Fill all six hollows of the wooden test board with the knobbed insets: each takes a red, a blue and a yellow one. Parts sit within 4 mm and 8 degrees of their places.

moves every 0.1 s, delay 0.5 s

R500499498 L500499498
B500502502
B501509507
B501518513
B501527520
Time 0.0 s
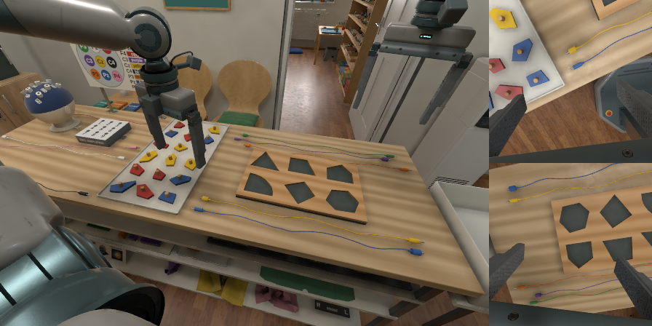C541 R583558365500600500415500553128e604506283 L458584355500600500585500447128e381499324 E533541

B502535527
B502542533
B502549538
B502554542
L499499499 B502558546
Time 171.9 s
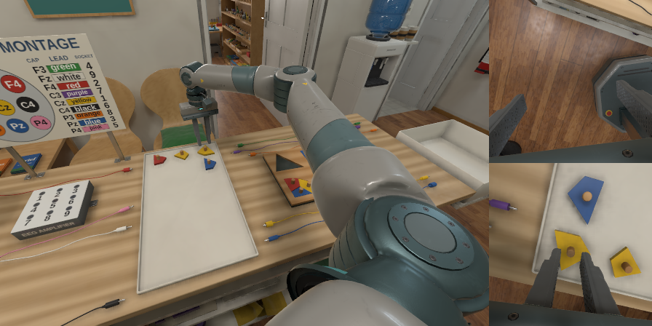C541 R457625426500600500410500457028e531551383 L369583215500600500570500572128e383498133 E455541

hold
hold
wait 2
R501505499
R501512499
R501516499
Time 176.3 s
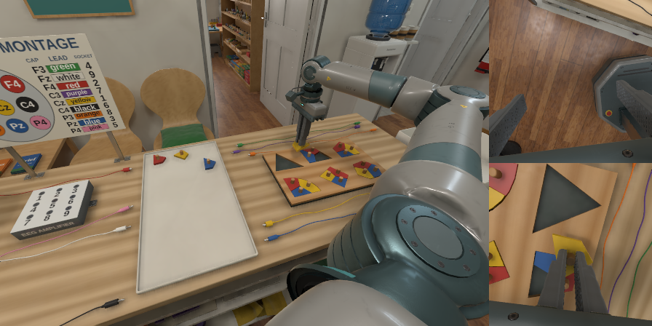C541 R557618417499600500472500596012e615554352 L368583216500600500570500572128e382498134 E455541

R504509498e501504499
hold
hold
hold
hold
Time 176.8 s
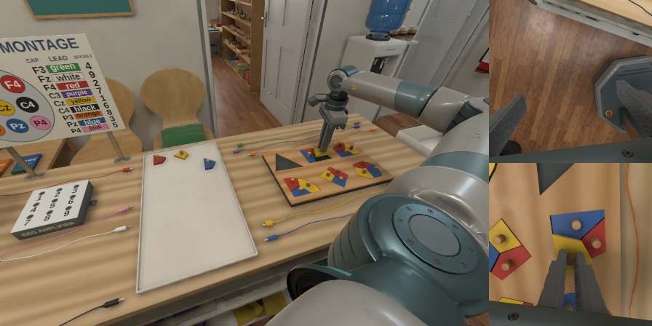C541 R575626415500600500496500600012e621556344 L368583216500600500570500572128e382498134 E455541

hold
hold
R499498499
hold
hold
R499498499
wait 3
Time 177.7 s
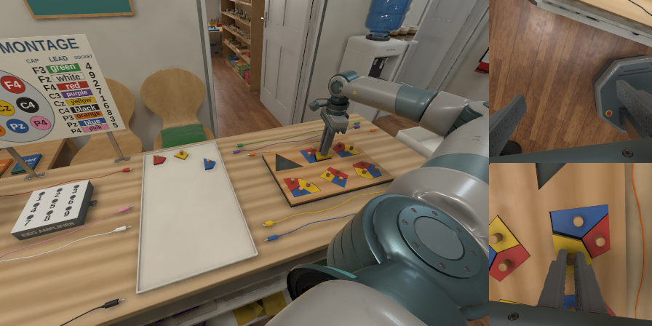C541 R575627415500600500496500600012e622556344 L368583216500600500570500572128e382498134 E455541

hold
R501500499500501500500
R501502499
R501504498
R500505498
R500505498
R500505499
R500505499
R500505499
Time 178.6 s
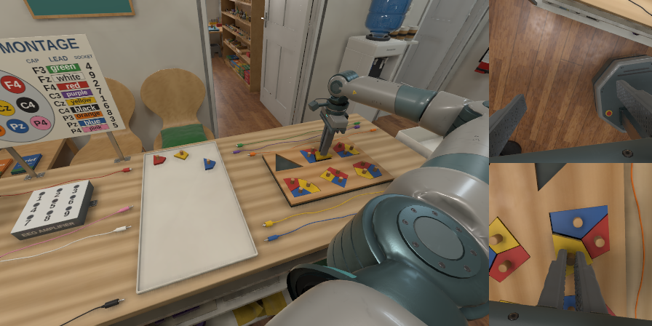C541 R575628415500600500497500600012e622556344 L368583216500600500570500572128e382498134 E455541

R500504499
hold
hold
hold
R500499499
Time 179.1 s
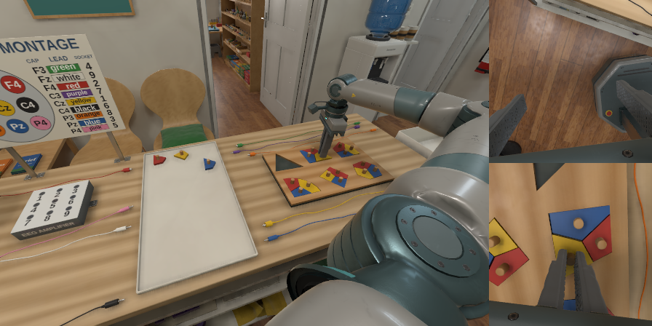C541 R575630415500600500497500600012e621556344 L368583216500600500570500572128e382498134 E455541

hold
hold
hold
hold
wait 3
R500500499500500500516
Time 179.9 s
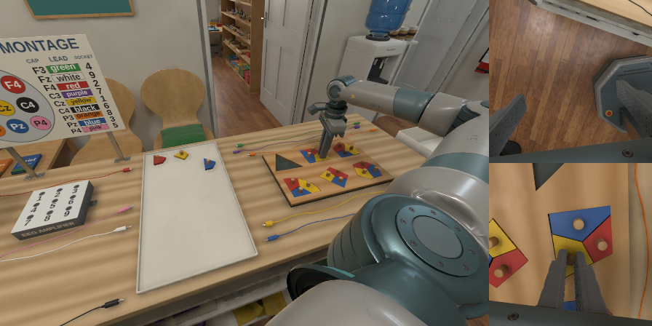C541 R575631415500600500497500600012e621556344 L368583216500600500570500572128e382498134 E455541

hold
R501495499
R499488499
R493477499501499500500
R483470499500498500500
R465469499500496500500
R449473498500495500500
R438481498500494500500
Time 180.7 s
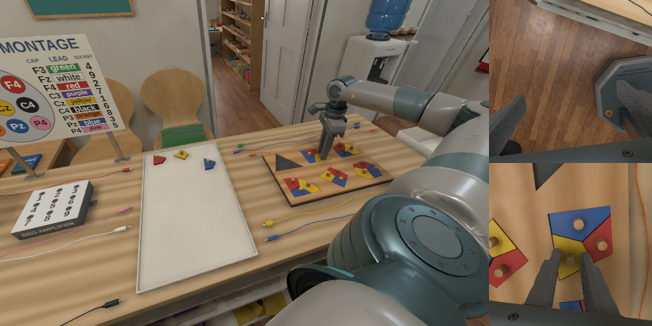C541 R575630415500600500497500600028e621556344 L368583216500600500570500572128e382498134 E455541

R433488498500493500500
R431494498500493500500
R430496498500493500500
R430498498500493501500
R430498497500492501500
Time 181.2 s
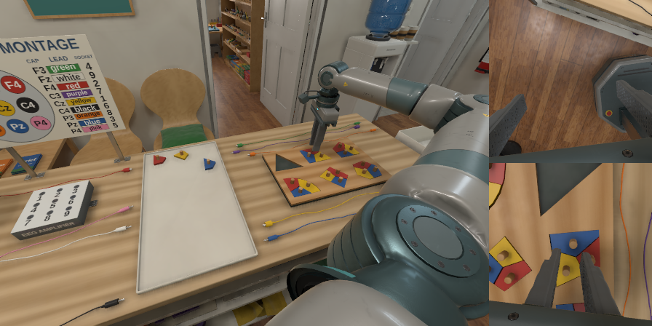C541 R557618414500600500491500600028e616554351 L368583216500600500570500572128e382498134 E455541

R430499497500492501500e453492530
R430499497500492500500e450492530
R430499498500493500500e448492528
R430499498500493501500e445492526
R430499498500493501500
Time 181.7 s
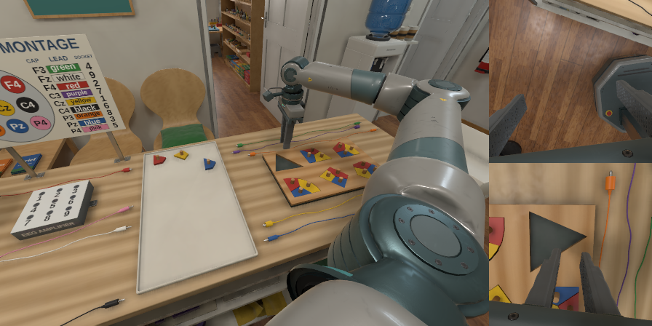C541 R527618414500600500480500598028e600552364 L368583216500600500570500572128e383498134 E455541

R431498498501493501500
R430498498501493500500
R430498498501493500500
R430499498500492500500
R431499498500492501500
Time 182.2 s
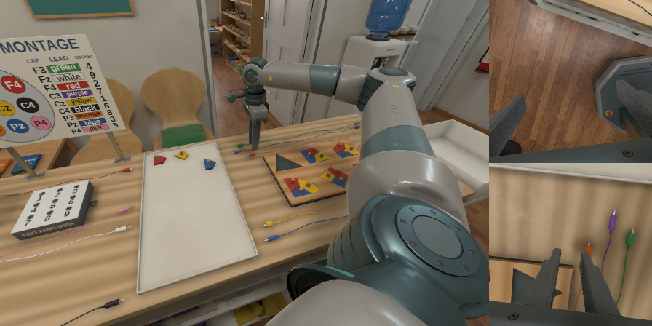C541 R501618413500600499471501596028e577548376 L369583215500600500570500572128e383498133 E455541

R431499498500492501500
R431499498501493501500
R430499498501493501500
R430499498501493501500
R430500498501493501500
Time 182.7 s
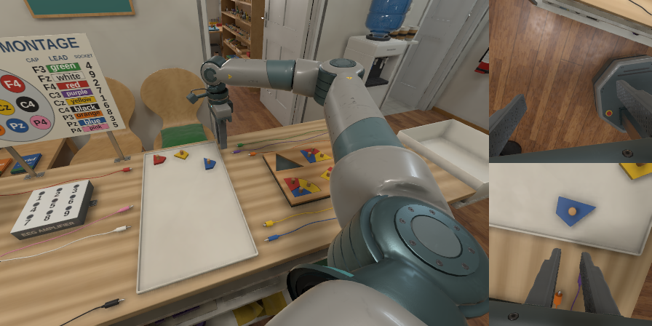C541 R472617412501600499460501592028e551547382 L369583215500600500570500572128e383498133 E455541

R431501498501493500500
R432504498501493500500
R435507498501494500500
R445512499501495501500
R458515499
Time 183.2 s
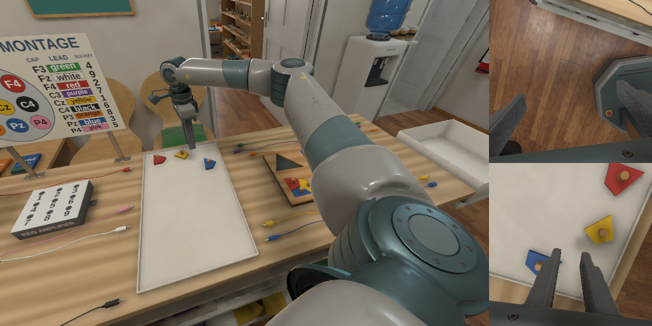C541 R442617411500600499451501587028e522547381 L369583215500600500570500572128e383498133 E455541

R474516500
R488514501
R496508501
hold
R501501500
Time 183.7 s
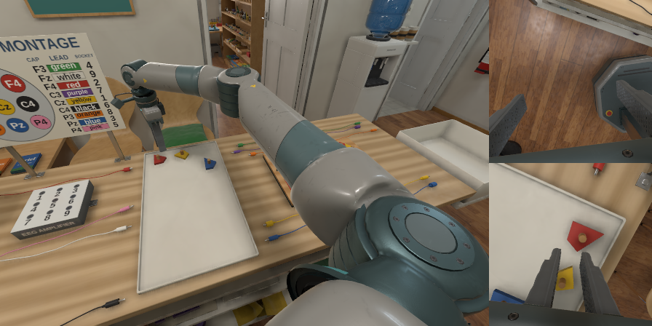C541 R417621410501600499444501583028e493551372 L369583215500600500570500572128e384498133 E455541

hold
hold
hold
hold
hold
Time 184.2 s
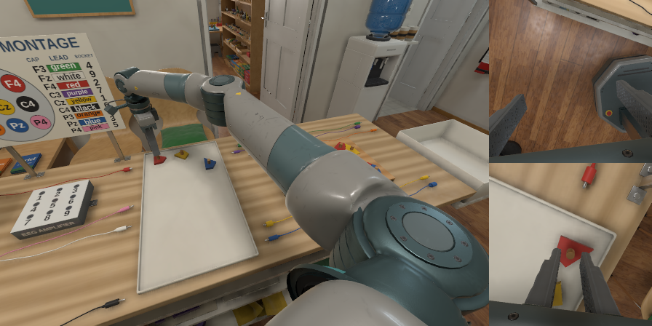C541 R413625410500600500444500583028e488553370 L369583215500600500570500572128e384498133 E455541

R503499500
hold
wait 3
R502506499
R502513500
R502517500
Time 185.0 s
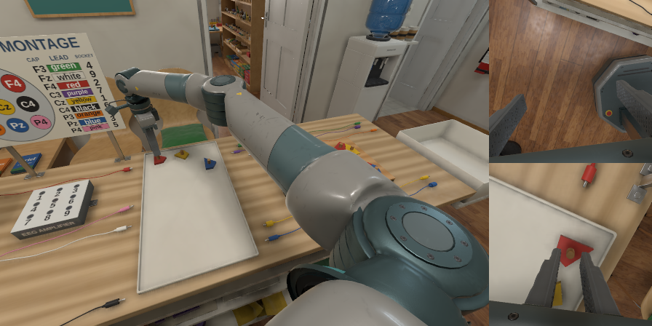C541 R413625411500600500444500583028e489553370 L369583215500600500570500572128e384498133 E455541

R502516500
R501512500
R501507500
R501503499
R502501499
R502500499500500500479
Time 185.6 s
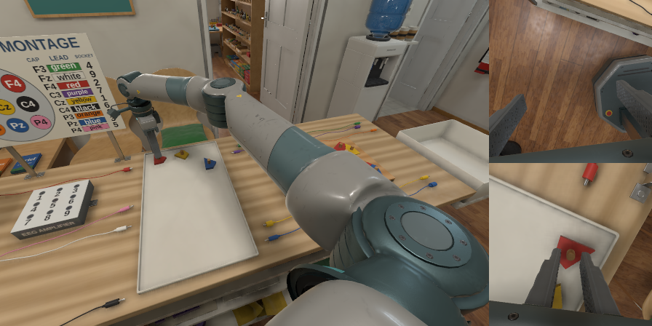C541 R414629411500600500444500583028e488556370 L369583215500600500570500572128e384498133 E455541

hold
hold
hold
hold
R502494500
